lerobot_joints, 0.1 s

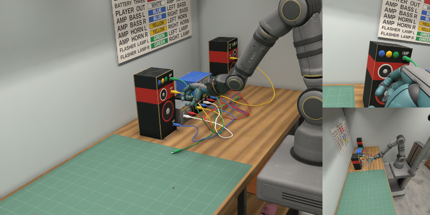R joints 7 9 -7 135 153 31 -117, 522 -40 185, 54 43 -73, 79 -56 25, 11, tips 14 23 90, 14 56 91, 5 37 62. Torso joints 546. Base. Camera -138 1062 664, 53 -77 -35, -84 -54 -7
{"j1.pos": 7.1, "j2.pos": 9.2, "j3.pos": -7.4, "j4.pos": 135.3, "j5.pos": 152.7, "j6.pos": 31.4, "j7.pos": -116.7, "grip.pos": 13, "thumb_x.pos": 14.0, "thumb_y.pos": 23.2, "thumb_z.pos": 90.2, "index_x.pos": 14.4, "index_y.pos": 55.8, "index_z.pos": 91.3, "middle_x.pos": 5.2, "middle_y.pos": 36.8, "middle_z.pos": 62.1, "t1.pos": 546.2, "forward.pos": 0.0, "left.pos": 0.0, "turn_left.pos": 0.0}

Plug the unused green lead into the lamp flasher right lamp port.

{"j1.pos": 8.1, "j2.pos": 23.1, "j3.pos": -12.3, "j4.pos": 131.5, "j5.pos": 143.1, "j6.pos": 50.3, "j7.pos": -119.0, "grip.pos": 13, "thumb_x.pos": 14.4, "thumb_y.pos": 23.5, "thumb_z.pos": 90.2, "index_x.pos": 14.5, "index_y.pos": 55.3, "index_z.pos": 91.2, "middle_x.pos": 5.2, "middle_y.pos": 36.5, "middle_z.pos": 61.7, "t1.pos": 546.5, "forward.pos": 0.0, "left.pos": 0.0, "turn_left.pos": 0.0}
